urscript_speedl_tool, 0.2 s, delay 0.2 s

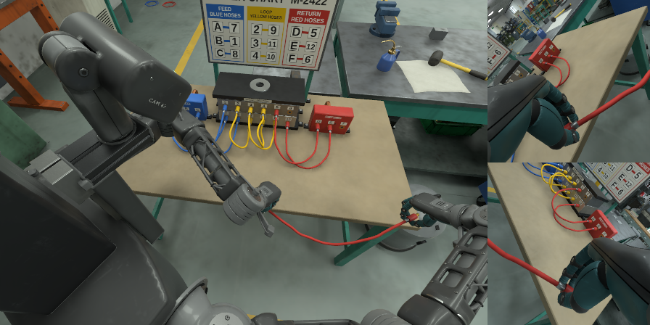R 507 691 279, 6 100 5, -44 -2 90, 11, tips 16 31 124, 24 56 126, 6 58 125, -10 42 57. L 70 689 317, -4 100 7, -66 3 -75, 11, tips 14 -31 125, 24 -56 125, 6 -58 126, -10 -42 57. Base. Camera 1652, 0 82 58, 100 0 0

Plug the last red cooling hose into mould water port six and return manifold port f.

speedl(in_tool([0.192, -0.017, -0.012, -0.07, 0.02, -0.94]), a=5) # right
rq_move(255) # right
set_thumb([0.000, 0.000, 0.000]) # right
set_index([0.000, 0.000, 0.000]) # right
set_middle([0.000, 0.000, 0.000]) # right
set_ring([0.000, 0.000, 0.000]) # right
speedl(in_tool([0.157, 0.076, -0.015, 0.07, 0.04, 0.90]), a=5) # left
rq_move(254) # left
set_thumb([0.000, 0.000, 0.000]) # left
set_index([0.000, 0.000, 0.000]) # left
set_middle([0.000, 0.000, 0.000]) # left
set_ring([0.000, 0.000, 0.000]) # left
set_base([0.000, 0.000, 0.00])
